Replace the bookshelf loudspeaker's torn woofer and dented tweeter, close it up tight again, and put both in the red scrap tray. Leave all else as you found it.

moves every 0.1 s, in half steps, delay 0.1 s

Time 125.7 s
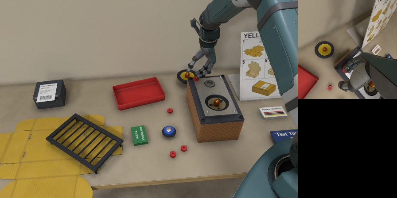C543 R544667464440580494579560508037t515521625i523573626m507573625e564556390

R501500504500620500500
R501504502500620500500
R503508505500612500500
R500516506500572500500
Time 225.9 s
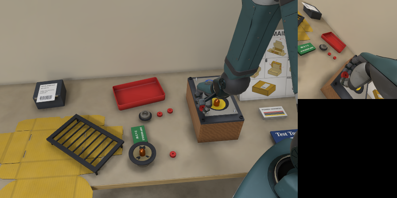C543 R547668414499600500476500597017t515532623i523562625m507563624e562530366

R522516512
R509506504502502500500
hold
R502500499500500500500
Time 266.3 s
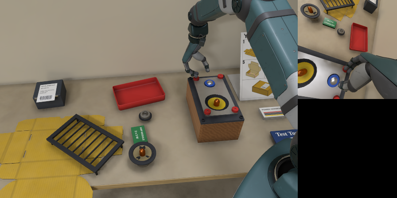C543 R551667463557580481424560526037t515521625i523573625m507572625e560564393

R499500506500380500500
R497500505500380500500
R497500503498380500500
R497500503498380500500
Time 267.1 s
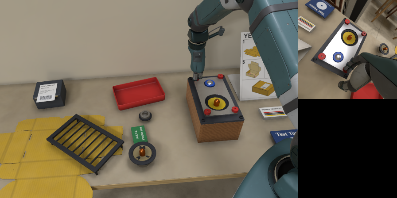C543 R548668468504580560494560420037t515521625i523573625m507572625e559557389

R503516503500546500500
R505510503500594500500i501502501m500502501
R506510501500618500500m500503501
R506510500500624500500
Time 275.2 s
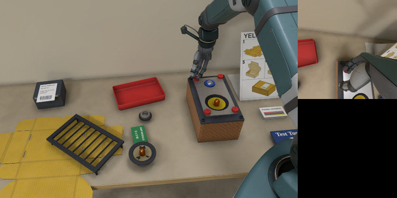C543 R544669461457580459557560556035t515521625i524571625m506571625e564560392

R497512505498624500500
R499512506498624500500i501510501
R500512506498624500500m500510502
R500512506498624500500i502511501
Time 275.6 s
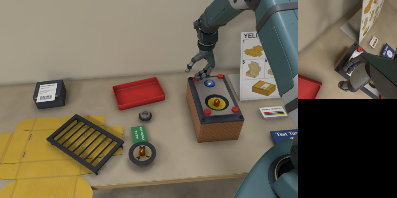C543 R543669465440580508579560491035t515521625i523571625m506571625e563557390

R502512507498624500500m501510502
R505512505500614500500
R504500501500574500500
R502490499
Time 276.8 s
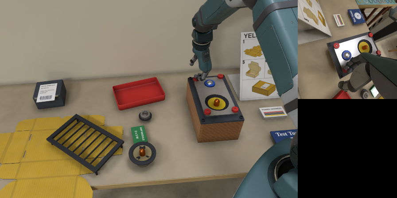C543 R545667467466580549546560434037t515521625i524574625m507573625e561555389

R497500495500380500500
R499500496500380500500
R500500494500380500500
R501500494500378500500
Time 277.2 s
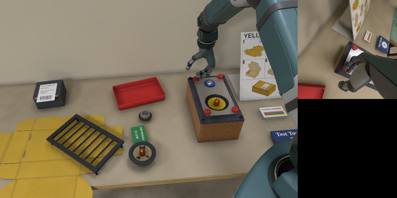C543 R544667464440580506580560492037t515521625i524573625m507573625e563556389

R501502494500378500500
R503500497500380500500
R503500497502380500500
R505500497502380500500
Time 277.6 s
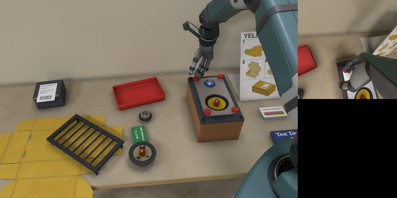C543 R545667461458580457556560557037t515521625i524573625m507573625e564560392

R505500497500378500500
R504500499500378500500
R506500501500380500500
R506500501500380500500
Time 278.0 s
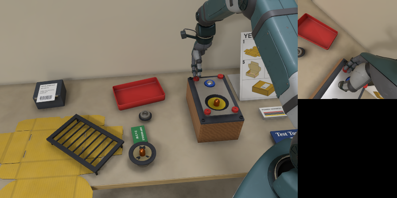C543 R547667460507580440490560579037t515521625i524573625m507573625e563564393

R506500501500380500500
R503500503500380500500
R503500505500380500500
R503500505500380500500
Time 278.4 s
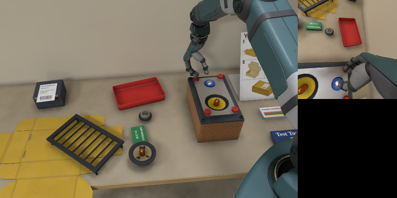C543 R550667462551580469432560542037t515521625i524573625m507573625e560565393

R501500504500380500500
R499502506500380500500
R499506506498388500500
R501514504498430500500
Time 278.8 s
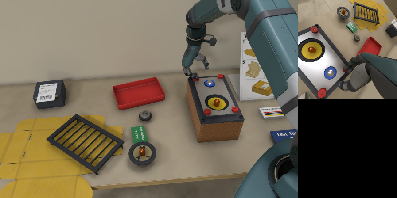C543 R551668465557580520425560474037t515521625i524573625m507573625e558562392

R503520503500482500500
R504516499500544500500
R505512497500594500500
R505510495500618500500m500503501
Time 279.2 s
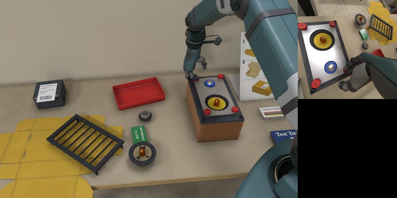C543 R550670466552580530431560461034t515521625i524570625m507570624e558563392

R505510495500624500500i500503501
R503508495500624500500i500504501m499504502
R502508492500624500500
R500510494500624500500i500505502m499505503
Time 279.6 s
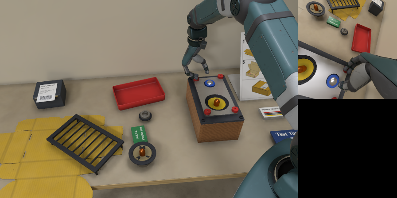C543 R551670463556580480425560528034t515521625i523570625m507570624e560566394

R500510494500624500500i501505502
R497510495498624500500i501506501m500506502
R497512495498624500500i501507501m500506502
R495514497498624500500i501508501m500507502
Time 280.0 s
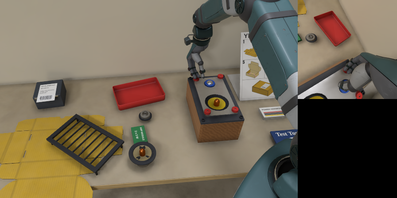C543 R548670460519580444474559576034t515521625i523569626m506570625e562565394

R495514497498624500500
R494514499498624500500i501509501m500508502
R494514500498624501500i501510501m500509502
R493516502498624501500
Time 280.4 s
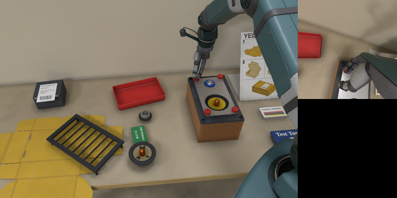C543 R545670461467580450543559568033t515521625i523569625m506570625e564561393

R493516502496624501500i502511501m501510503
R495516505496624501500i502512501m501511503
R496516507496624499500i502512501m501511503
R498516508498624500500i502513501m501512503
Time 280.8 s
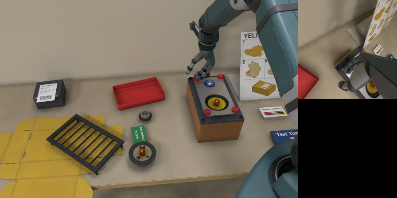C543 R543670463441580488578560518033t515521625i523569625m506570624e564558391

R498518508498624500500
R500518508500622500500i502512501
R500520508500614500500m500510503
R499520506500574500500
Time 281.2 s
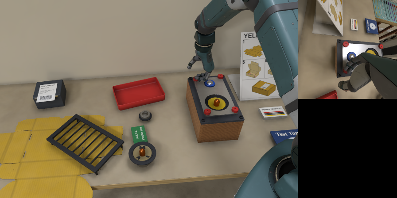C543 R545669467457580543556560443036t515521625i524572625m507572624e561557390

R497520503500530500500m500510504
Ri502512501
hold
R497518505
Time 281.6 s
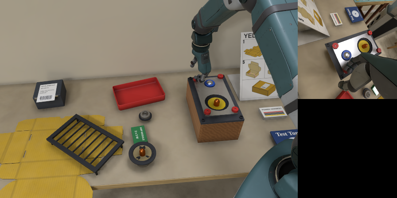C543 R546669467473580553536560428036t515521625i524572625m507572625e560557390

R497506505
R497492503
R498480501502496500500i501509501m499508502
R500470500502484500500i501504501m499504501
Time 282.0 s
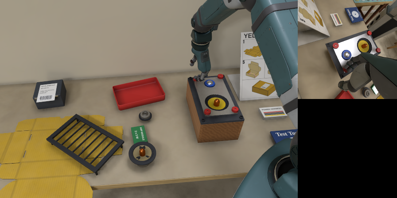C543 R545668468473580553536560428042t515521625i525578626m507577628e560556389

R506470500502456500500i499495500m500495499
R511482499500424500500i499490499m500492497
R515494499500402500500i498491499m500492497
R515498499500390500500
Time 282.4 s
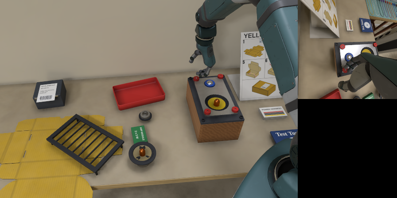C543 R546663467454580538561560449040t515521625i525576626m506575626e562553388

R516500496500386500500
R518500494500384500500i500499500
R519500497500384500500
R521500497500384500500
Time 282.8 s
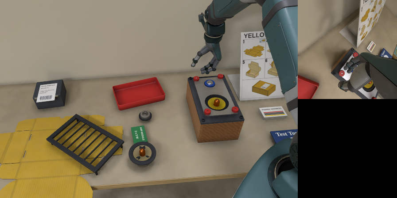C543 R549663465441580491579560512037t515521625i524573626m506573625e566554389

R521500497500384500500
R521500497502384500500
R524502496500384500500
R523500498500384500500
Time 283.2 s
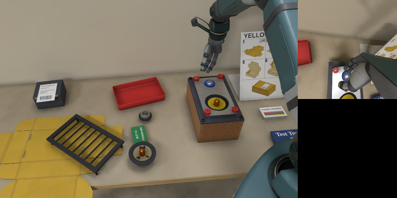C543 R555663462468580449542560568036t515521625i524572626m506573625e569557391

R523500499500384500500
R523500499500384500500
R524500502500384500500
R524500504500384500500
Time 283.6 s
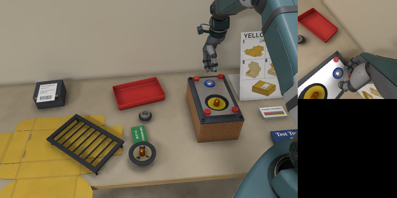C543 R562663462518580442476560576036t515521625i524572626m506573625e569561393

R521500505500384500500
R521500505500384500500
R519500505500386500500
R519500507500384500500
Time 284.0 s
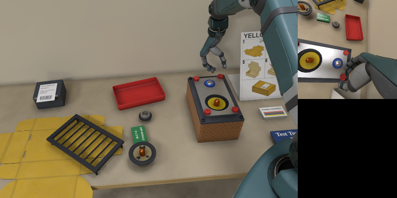C543 R568663464555580476427560532036t515521625i524572626m506573625e569562393

R519500507500384500500
R517500506500384500500
R516500504500384500500
R515500506500386500500
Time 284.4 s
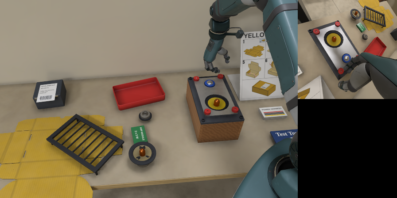C543 R572663467554580526428560466036t515521625i524572626m506573625e569558392

R513500505498388500500
R512506503498394500500
R508514502500422500500
R506520501500452500500
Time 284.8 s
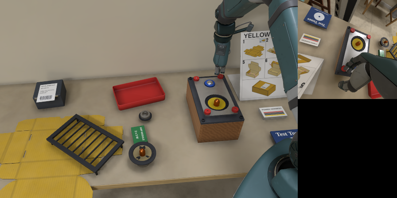C543 R573663469524580555468560427036t515521625i524572626m506573625e571555390

R502514500500476500500
hold
hold
R500500500
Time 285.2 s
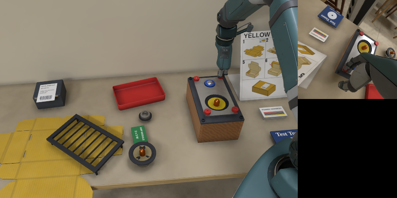C543 R573666470511580559485560421036t515521625i524572626m506573625e572555390

hold
hold
hold
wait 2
R500506498
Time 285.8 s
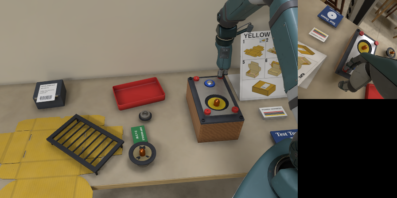C543 R573666470511580559485560421036t515521625i524572626m506573625e572555390

R500514498500502500500
R500520500
R500520502500508500500
R502514500500548500500
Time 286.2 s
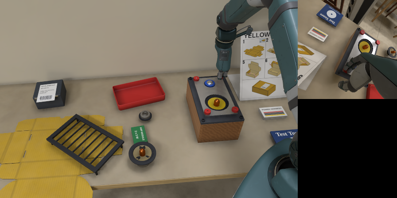C543 R574669470512580559484560422035t515521625i524571625m506572625e572557391

R506510501500594500500
R506510501500616500500i501504500
R507510498500622500500m500503502
R507508496502622500500i501505501m500504502
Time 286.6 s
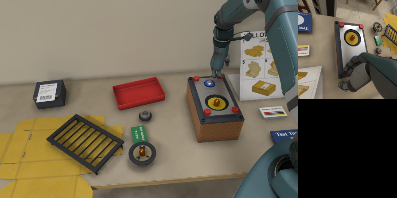C543 R575669468542580543445560442033t515521625i523569625m506569624e571560393

R505508495502622500500i501506501m501505502
R503508495500622500500m501506502
R504508493500622500500i501506501
R502510492500622500500i500507501m500506502
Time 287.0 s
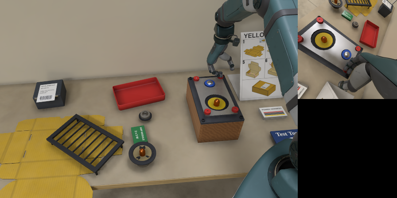C543 R576669465559580488422560515034t515521625i524570625m507570625e572564394

R500510492500622500500m500507502
R498510493500624500500
R497510495500622500500i501507502
R495510497498622500500i501508502m500508503
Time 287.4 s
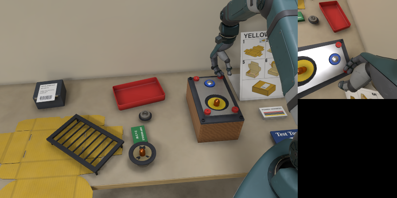C543 R574669462528580447463560571034t515521625i524570625m506570625e574565395

R495510497498622501500
R494510499498624501500i501509501
R494512500498624500500i501509501m500508502
R496512501498622501500i501510501
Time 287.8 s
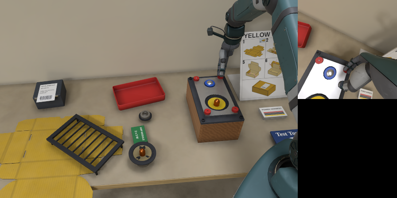C543 R571669462476580446532559574034t515521625i523570625m506571625e577562394

R495512503498622501500m500509502
R495512503498622501500
R497512505498622501500i502511501m501510502
R499512506498622501500
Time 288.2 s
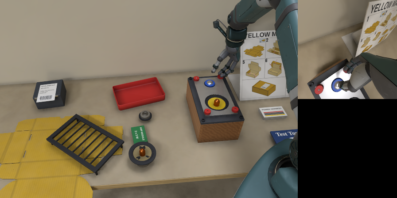C543 R569669465442580485577560522035t515521625i523570625m506571625e577558392

R499512506498622501500i502511501
R500512506498622501500i502511501
R502512507498624500500m500510503
R505512505498622500500i502511500
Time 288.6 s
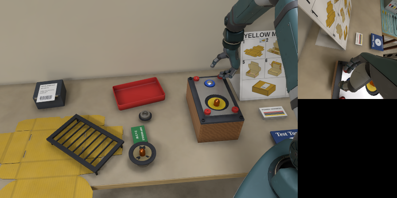C543 R569669468448580530569560461035t515521625i524571626m507572625e575556390

R505510503500614500500
R504500501500572500500i501511500m500509502
R503488497500520500500i501510501
R501490496500456500500i501507501
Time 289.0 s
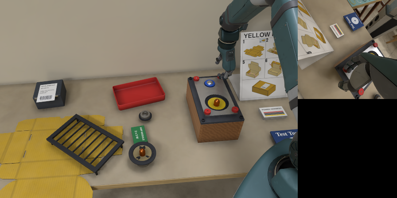C543 R571668470482580558524560424040t515521625i525577625m506576627e573555390

R499494496500406500500i500502501m500502500
R497498495500384500500i499495500m500494499
R495500495500380500500i499492499m500492498
R497502495500380500500i499492499
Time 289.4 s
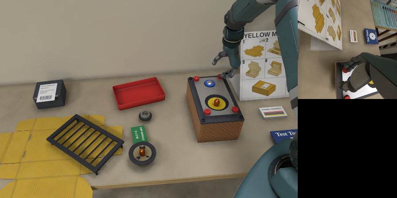C543 R570667468450580534566560455042t515521625i524579626m506577627e575554389

R499500496500380500500
R500500494500380500500
R500500494500380500500m500499500
R501500494500378500500
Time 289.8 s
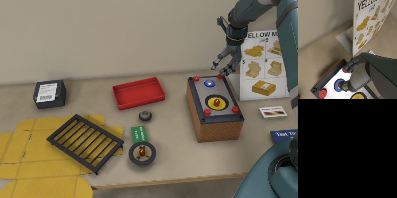C543 R569667465442580483577560523037t515521625i524573625m506573625e577556391

R503500497500378500500
R505500497500380500500
R505500497500380500500
R505500497500380500500
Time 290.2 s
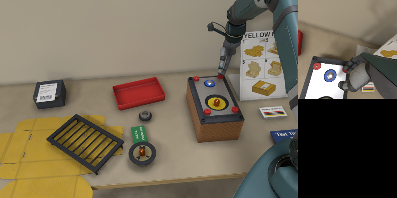C543 R571667463477580444530560574036t515521625i524573625m506572625e577561393

R504500499500380500500
R506500501502380500500
R506500501500386500500
R504500501500428500500
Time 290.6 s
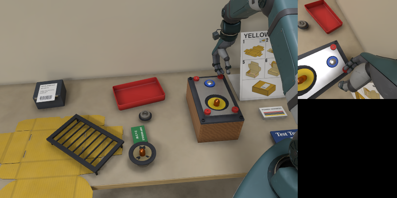C543 R574667463529580448461560570036t515521625i524573625m506572625e575564394

R502500500500474500500
hold
hold
R500500500500452500500
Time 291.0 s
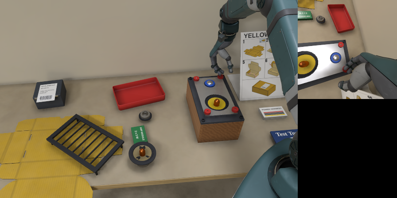C543 R575667463540580455447560560036t515521625i524573625m506572625e574564395

R501500502500402500500
R501500504500382500500
R503500505500380500500
R500500506500380500500
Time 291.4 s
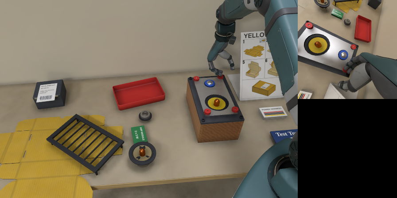C543 R576667465558580483423560522036t515521625i524573625m506572625e572563394

R499500506500378500500
R497500505500378500500
R497500505500380500500
R497502503498380500500
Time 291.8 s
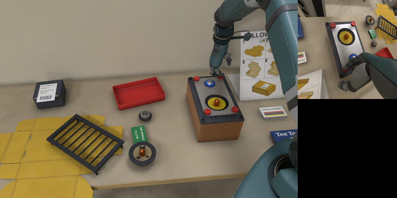C543 R575667468545580540440560447036t515521625i524573625m506572625e571559392

R497506503500388500500
R497514503500428500500
R499520504500482500500
R501516502500546500500
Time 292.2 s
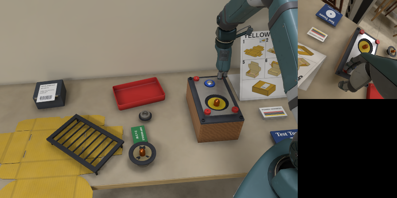C543 R574669470512580559484560422035t515521625i524572625m506571625e572557391

R506510501500594500500
R506510500500618500500m500503501
R507508498500622500500i501504501m500504501
R505508495500624500500m500505502
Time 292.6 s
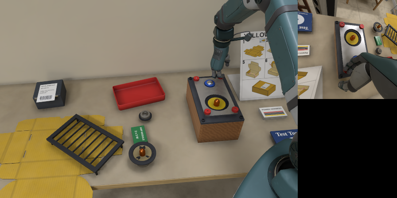C543 R575669468541580544445560442033t515521625i523569625m506569624e571560393

R505508495500624500500i501505501m500506502
R503508495500624500500i501506501
R502510492502622500500m500506502
R500510494502624500500i501506501m500506502
